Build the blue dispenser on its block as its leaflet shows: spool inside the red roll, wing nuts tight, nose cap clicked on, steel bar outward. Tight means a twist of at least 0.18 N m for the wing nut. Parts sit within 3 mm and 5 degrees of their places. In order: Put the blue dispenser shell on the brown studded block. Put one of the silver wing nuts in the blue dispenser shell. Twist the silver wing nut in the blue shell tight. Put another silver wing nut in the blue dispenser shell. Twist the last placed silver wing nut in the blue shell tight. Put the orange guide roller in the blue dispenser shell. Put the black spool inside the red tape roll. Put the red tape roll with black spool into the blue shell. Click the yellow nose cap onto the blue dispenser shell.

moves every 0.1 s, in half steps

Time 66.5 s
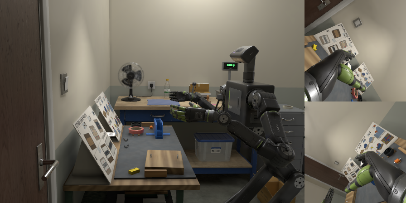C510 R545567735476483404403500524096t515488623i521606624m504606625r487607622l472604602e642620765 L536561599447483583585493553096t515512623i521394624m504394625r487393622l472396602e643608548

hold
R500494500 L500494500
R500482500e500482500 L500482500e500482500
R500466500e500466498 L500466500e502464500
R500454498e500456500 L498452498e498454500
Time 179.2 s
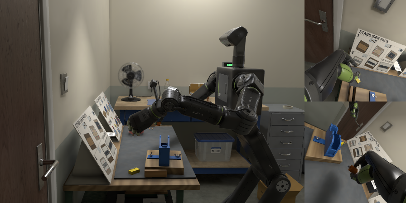C510 R507595634477596482450472418007t515532624i515563625m507545563r490542556l478542551e559586727 L481572533482561577590478538008t515470624i515437625m507456574r490460566l479461559e585559512

R511470400490476504500
R511470400490474504500
R509470402492474504500
R509470402492476504500
R511470400492476504500
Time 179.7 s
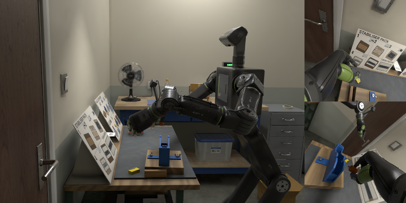C510 R509587606479593470472465411007t515532624i515563625m507545563r490542556l478542551e547585706 L481572533482561577590478538008t515470624i515437625m507456574r490460566l479461559e586559512

R511472400492476504500
R509474400490474504500
R509494402490474504500
R509520406492478504500
R508554424494482502500
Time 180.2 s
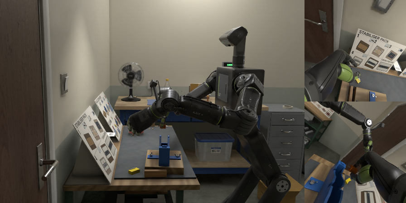C510 R512585578485590460494459409007t515532624i515563625m507545563r490542556l478542551e542580685 L481572533482561577590478538008t515470624i515437625m507456574r490460566l479461559e586559512

R506576446494486500500
R503570468496492500500e513512478
R503550482496496502500e500498492
R502524494e494490500
R502510500e494490500
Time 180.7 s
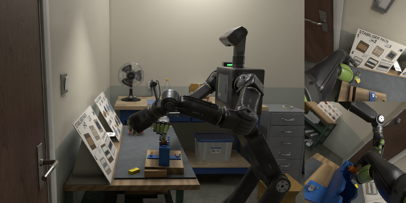C510 R512600568488589456502456410007t515532624i515563625m507545563r490542556l478542551e543581680 L481572533482561577590478538008t515470624i515437625m507456574r490460566l479461559e586559512

R502502502500500500500
hold
hold
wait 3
R502496504t500510497r500501500
R502496506
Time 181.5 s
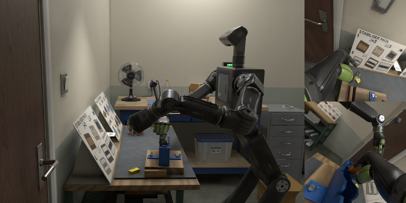C510 R512601568488589456502456410007t515532624i515563625m507545563r490542556l478542551e543581680 L481572533482561577590478538008t515470624i515437625m507456574r490460566l479461559e586559512

hold
R502498502
hold
R504498502
R508506506500504500500t501508498i502490497
R512512508502508498500i502491497
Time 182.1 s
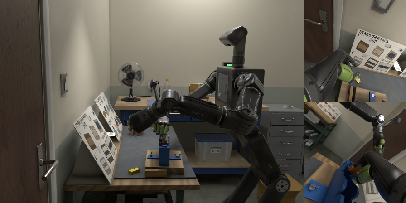C510 R513602568488589456501456410007t514531624i515563625m507545563r490543556l478542551e543581681 L481572533482561577590478538008t515470624i515437625m507456574r490460566l479461559e586559512

R510514506t501507499i502492498
R506512504i501493498
Rt501507498r500500501l501500501
R502502502t501507498i500494498m500500501l501499501
hold
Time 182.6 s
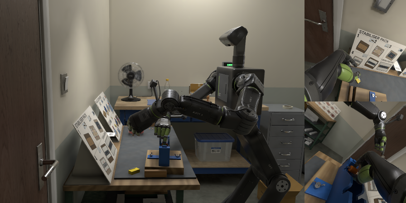C510 R513605569487590457498457410008t514531624i516563625m507545563r490543557l478542551e545583682 L481572533482561577590478538008t515470624i515437625m507456574r490460566l479461559e586559512

hold
R504496502m500500501l500500501
R504498502500502502500r500499501
R504500502i501494499
R502504502
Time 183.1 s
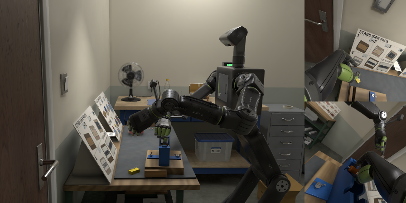C510 R514605569486590458498457410008t514531624i515564625m507545564r490542558l478541552e545584682 L481572533482561577590478538008t515470624i515437625m507456574r490460566l479461559e586559512

R502506502498500500500
R502508502
R502508504
R502508502
R502508502
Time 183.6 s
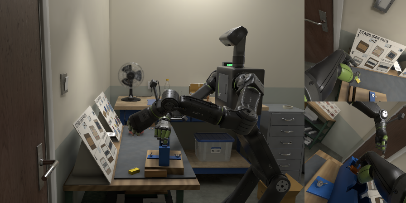C510 R514608569486589457498456410008t515532624i515564625m507545564r490542558l478541553e546585682 L481572533482561577590478538008t515470624i515437625m507456574r490460566l479461559e586559512

R502510502
R502510504t501504499m500500501
R502510504
R502510504
hold
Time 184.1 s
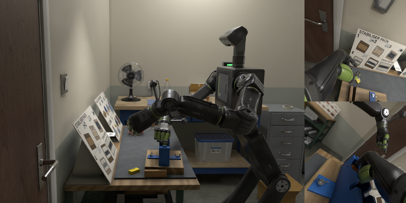C510 R513610569487589457498456410007t515533624i515566626m507545565r490542558l478541553e546585682 L481572533482561577590478538008t515470624i515437625m507456574r490460566l479461559e586559512

R504504504
hold
hold
R502498502
hold
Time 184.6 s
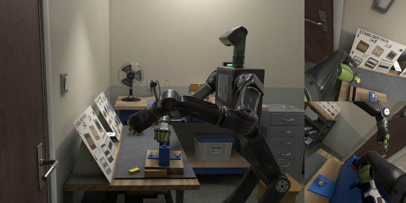C510 R513610569487589457498457410007t515533624i515565626m507545565r490542558l478541553e546585681 L481572533482561577590478538008t515470624i515437625m507456574r490460566l479461559e586559512

hold
hold
R502498502500500500500
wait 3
R502498502500500500500
hold
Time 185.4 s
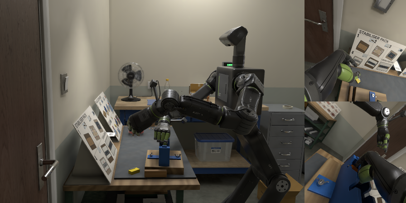C510 R513610569488590458498457410007t515532624i515565626m507545565r490542558l478541553e546585681 L481572533482561577590478538008t515470624i515437625m507456574r490460566l479461559e586559512

hold
hold
Rt500503499i501493498
R504500504t500501500i500497500
R504504506498502502500t500499500i500501500
Rt500498500i500502500
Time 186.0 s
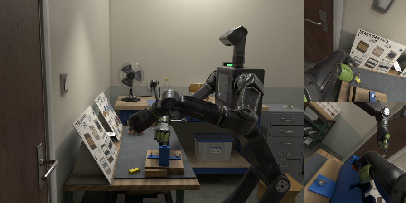C510 R513610569487589457498456410009t515532624i515567626m507545565r490542558l478541553e546585681 L481572533482561577590478538008t515470624i515437625m507456574r490460566l479461559e586559512

R504502506500500502500
R504502504
hold
hold
R504498502
R504476504t501498500
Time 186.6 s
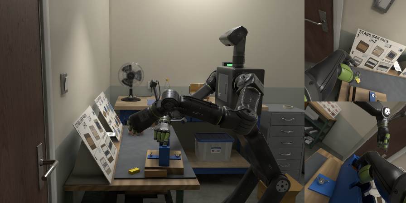C510 R513610569487590458498457410010t515531624i515567626m507545565r490542558l478541553e546585682 L481572533482561577590478538008t515470624i515437625m507456574r490460566l479461559e586559512

R506446504
R506418506
R506406508i500499500m500500502r500499504l500499502
R504402508t500499501m500501504l501497503
R502404506m500499506l501498504
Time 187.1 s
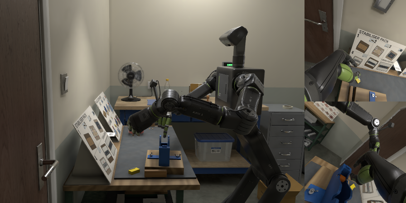C510 R514590570486589457498457410012t515529624i515567626m507545567r490541561l478540554e541578683 L481572533482561577590478538008t515470624i515437625m507456574r490460566l479461559e586559512

R502422502r500500502l501499503
R504444502m499500502r500500502
R504470502m499500502r500500502l500500502
R504488502m500500502r500500502
Rm500499503r500500502l500500502
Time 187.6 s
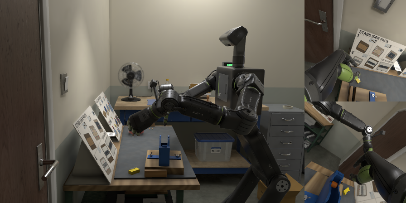C510 R514578570486589457498457410012t515528625i515567626m506543573r490541565l479539558e538573681 L481572533482561577590478538008t515470624i515437625m507456574r490460566l479461559e586559512

Rm500500502
hold
R502498502t500496501i500504501m500500504
Rt499485502i501515502m499502518
Rt499471501i504529501m498521541r500499501
Rt500468498i504528499m499552546
Rt501473496i506522497m499554532
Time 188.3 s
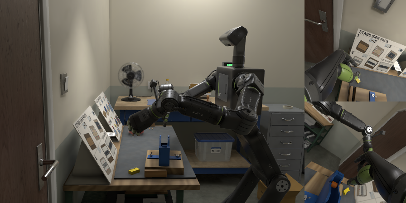C510 R514578570486589457498457410060t514503627i518593627m504562615r490540566l479539559e538573681 L481572533482561577590478538008t515470624i515437625m507456574r490460566l479461559e586559512

Ri505512497m502539511
Rt500493498m502521500
hold
hold
hold
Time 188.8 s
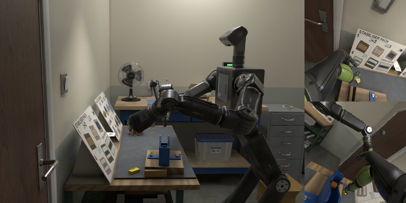C510 R514578570486589457498457410096t515488623i523605624m506607625r490540566l479539559e538573681 L481572533482561577590478538008t515470624i515437625m507456574r490460566l479461559e586559512

hold
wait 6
R495502530502510500500t500516501i500489501m500489500
R488508560506522498500t500517501i500488501m500487500
R481514583508530494500t500515501i500488500m500488500
R479516593508534492500t500512500i500490499m500488500
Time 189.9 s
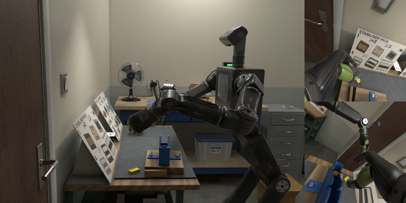C510 R511580584482591464481461410073t515505624i523592625m506594625r490540566l479539559e539575690 L481572533482561577590478538008t515470624i515437625m507456574r490460566l479461559e586559512

R477516595508534492500t500507500i500489500m500488500
R477516597508534492500t500506500i500495500m500489500
R477516595508534492500i500495500m500495500
R477514593508536490500t500503500i500499500m500501500
R477514595508536490500t500506500i500496500m500499500r500500497l500501498
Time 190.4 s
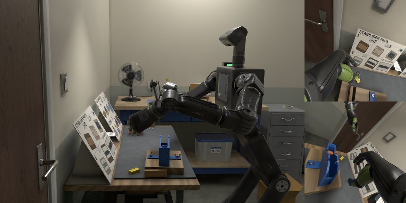C510 R504585610479595477449469420055t515512624i523583625m506583625r490540566l479539559e543580707 L481572533482561577590478538008t515470624i515437625m507456574r490460566l479461559e586559512

R477516595508534492500t500501500i500499500m500498500r500500499l501500500
R477516595508534492500t500505500i500496500m500495500r500501498l500500499
R477514595508536490500t500497500i501500500m500499500r500500502l500500501
R475516595508536490500m500501500l500500501
R475516595508536490500
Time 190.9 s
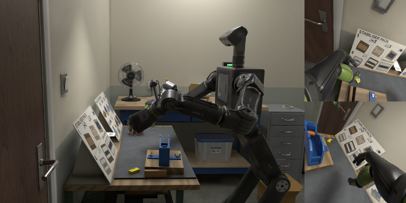C510 R497590637482598490423480440052t515513624i524581625m506581625r490540566l479539559e549581721 L481572533482561577590478538008t515470624i515437625m507456574r490460566l479461559e586559512

R477516595508534492500i500501500
R477514595508534492500e515486540
R475516597508536490500
R473514599504536490500
R475516597502536490500
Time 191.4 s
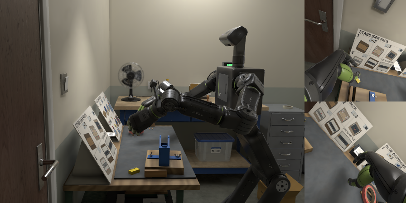C510 R490595664489599500406490469054t515512624i524581625m506582625r490540566l479539560e555578732 L481572533482561577590478538008t515470624i515437625m507456574r490460566l479461559e586559512

R475516597500536490500
R475516597498536488500
R475516597498534488500
R475514597496534490500
R475514597496536490500
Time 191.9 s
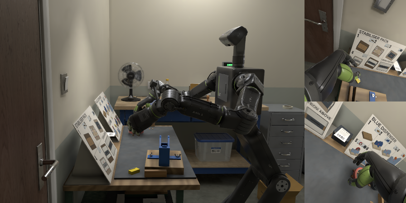C510 R484599690500600499400500502054t515512624i524581625m506582625r490540566l479539560e561576741 L481572533482561577590478538008t515470624i515437625m507456574r490460566l479461559e586559512

R475514599496536490500
R475516599496536490500e507484518
R475516599496536490500
R475514597496534490500
R475516597498534490500
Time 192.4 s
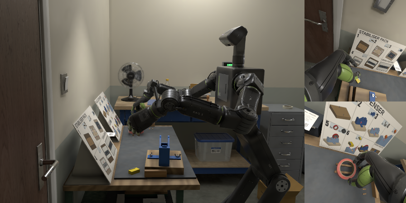C510 R477604717510599494407511535054t515512624i524581625m506582625r490540566l479539560e563572745 L481572533482561577590478538008t515470624i515437625m507456574r490460566l479461559e586559512

R475516599498536490500
R477516595496536490500
R477518597496536490500
R477528595496534492500
R477534591496532492500
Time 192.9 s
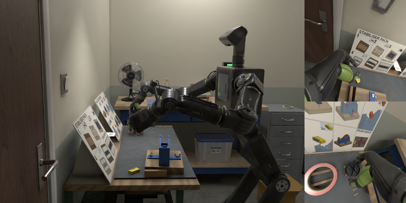C510 R470611743516598485425522563054t515512624i524581625m506582625r490540566l479539560e558569743 L481572533482561577590478538008t515470624i515437625m507456574r490460566l479461559e586559512

R482532569496526494500
R491524542498516498500
R495514520500508500500
R500504510
hold
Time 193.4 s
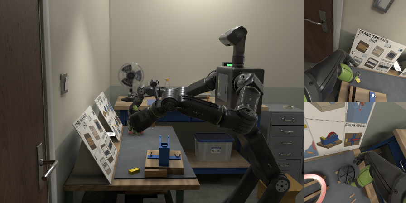C510 R468615752517597482433525570054t515512624i524581625m506582625r490540566l479539560e554567740 L481572533482561577590478538008t515470624i515437625m507456574r490460566l479461559e586559512

hold
R502500500
hold
hold
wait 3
R502498498
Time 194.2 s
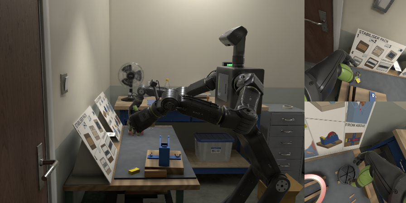C510 R468616752517597482433525570054t515512624i524581625m506582625r490540566l479539560e554568740 L481572533482561577590478538008t515470624i515437625m507456574r490460566l479461559e586559512

R502498496
hold
hold
hold
R502512500
R502528500502502500500
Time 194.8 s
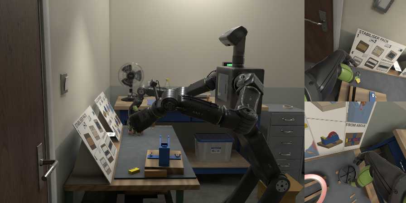C510 R468617752517597482433525570054t515512624i524581625m506582625r490540566l479539560e554568740 L481572533482561577590478538008t515470624i515437625m507456574r490460566l479461559e586559512

R502530500
R500520500
R502510502
R502502500
hold
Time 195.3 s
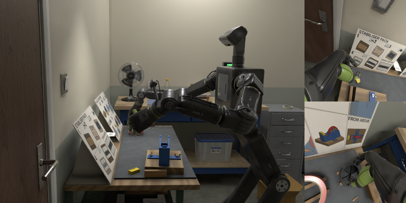C510 R468622752517597483434524571054t515512624i524581625m506582625r490540566l479539560e554570738 L481572533482561577590478538008t515470624i515437625m507456574r490460566l479461559e586559512

R502498500
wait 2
Rt500505500i500495500m500495500
hold
Rt500505500i500495500m500495500
Rt500504500i500495500m500495500
Rt500504500i500495500m500495500
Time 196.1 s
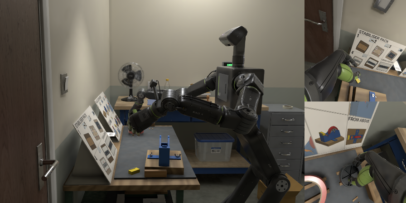C510 R467622752517597483434524571043t515517624i524576625m506576625r490540566l479539560e554570738 L481572533482561577590478538008t515470624i515437625m507456574r490460566l479461559e586559512

Rt500504500i500495500m500495500
Rt500499500i500495500m500495500
Rt500502500i500499500m500499500
Rt500507499i499498499m500499499r500500498l500500499
Rt501513498i499497499m500498499r500500497l501500497
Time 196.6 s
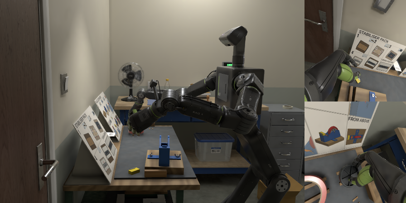C510 R467622752517597483434524571038t515519625i524572625m506572625r490540566l479539559e554570738 L481572533482561577590478538008t515470624i515437625m507456574r490460566l479461559e586559512

Rt501513498i499496499m500496499
Rt501512498i500494499m500494499r500500497
Ri500493499r500500497l501500497
Rm500494498
Rr500500497
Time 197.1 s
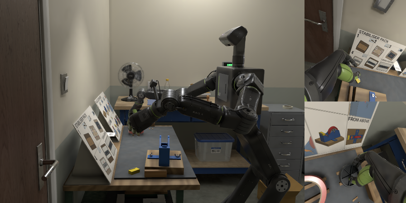C510 R467622752517597483434524571036t515520624i524572625m506572625r490540561l479539555e554570738 L481572533482561577590478538008t515470624i515437625m507456574r490460566l479461559e586559512

R502482498i499494499r500500497l500500498
R504456496
R505436480
R505432456r500501498l500501498e496484506
R506444432
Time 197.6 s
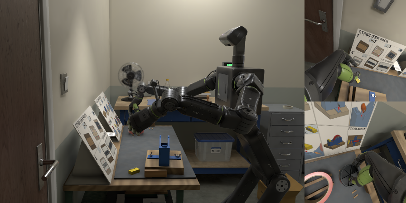C510 R468609745516597483434523571036t515520624i524572625m506571625r491540558l479540552e554567740 L481572533482561577590478538008t515470624i515437625m507456574r490460566l479461559e586559512

R509470416
R509494408r499501499l500501499
R507510408
R506516422
R506518446r500502499l500501500
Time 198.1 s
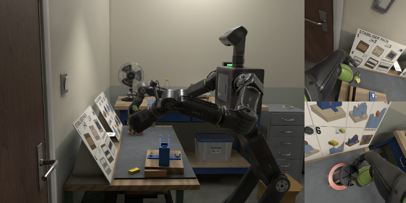C510 R469610722516597483434523571036t515520624i524572625m506571625r490541557l478541551e552572735 L481572533482561577590478538008t515470624i515437625m507456574r490460566l479461559e586559512

R505514470
R504508488
hold
R502500500
hold
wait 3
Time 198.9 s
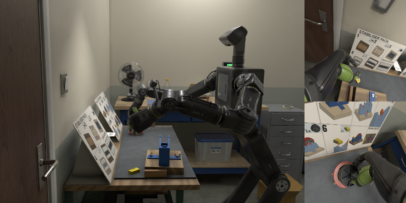C510 R469612719516597483434524571036t515520624i524572625m506571625r490543556l478542551e552573733 L481572533482561577590478538008t515470624i515437625m507456574r490460566l479461559e586559512

hold
R502498504
hold
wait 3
R502504500
R502508500
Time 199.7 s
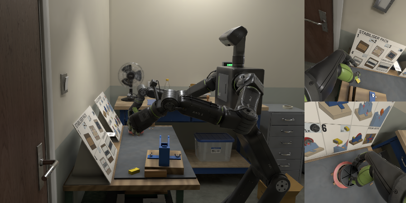C510 R469613719516597483434524571036t515520624i524572625m506571625r490543556l478542551e552573733 L481572533482561577590478538008t515470624i515437625m507456574r490460566l479461559e586559512

R502508502502500502500
R502508502
R502508502502500502500
R502506500
R502506500
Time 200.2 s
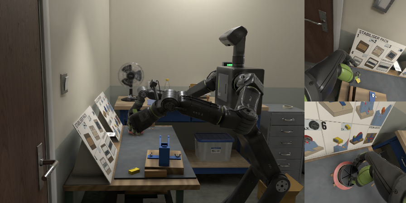C510 R469615719515598484433522571036t515520624i524572625m506571625r490543556l478542551e552575733 L481572533482561577590478538008t515470624i515437625m507456574r490460566l479461559e586559512

R502508502
R502510502
R502510502
R502508502
R502508502
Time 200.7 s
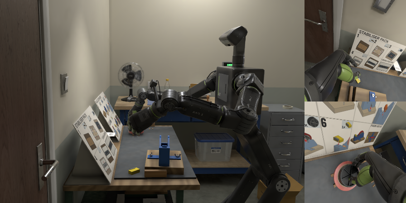C510 R469618720515598484433522571036t515520624i524572625m506571625r490543556l478542551e553575732 L481572533482561577590478538008t515470624i515437625m507456574r490460566l479461559e586559512

R504508500
R504508500
R502508502
hold
R502498500
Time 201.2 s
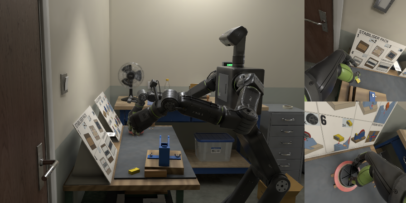C510 R469620720515598484433521571036t515520624i524571625m506571625r490543556l478542551e553576732 L481572533482561577590478538008t515470624i515437625m507456574r490460566l479461559e586559512

hold
hold
R502498502
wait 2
Rt501510498i499495499m500496499
Rt500504500i500498500m500499500
Rt500499500i500501500m500501500
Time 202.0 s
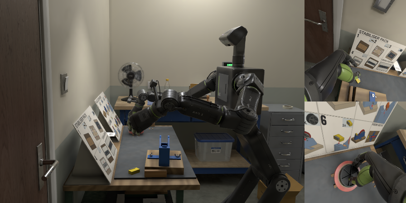C510 R469620720515598484433522571037t515519625i524572625m506572625r490543556l478542551e553576732 L481572533482561577590478538008t515470624i515437625m507456574r490460566l479461559e586559512

Rt500497500i500503500m500503500
Rt500496500i500506500m500505500
Rt500485500i500517500m500516500r500498503l500499501
Rt500487500i500520500r500498506l501498505
Rt500491500i499520499m500513500r500499505l500498504
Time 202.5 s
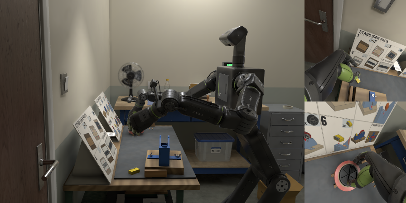C510 R469620720515598484433521571066t515506625i524589625m506584625r490541560l478540554e553576732 L481572533482561577590478538008t515470624i515437625m507456574r490460566l479461559e586559512

Ri499509499m500509500r500500503l501498504
Ri500498500m500505500r500500502l500499504
Ri500494501m500500501r500500502l501500504
R502496502r500500502
R500496504498500498500m500498500r500500502
